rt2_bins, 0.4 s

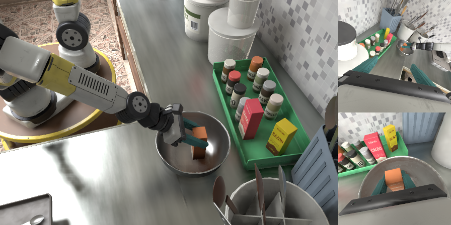R 726 -15 99, 62 44 -65, 58 -82 1, 44. L 454 358 366, 58 -54 -61, -54 -82 21, 110. Camera 892 -503 846, -32 55 -77, 87 49 -1

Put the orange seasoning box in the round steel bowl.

0 128 128 128 128 128 128 112 128 128 128 128 128 128 0
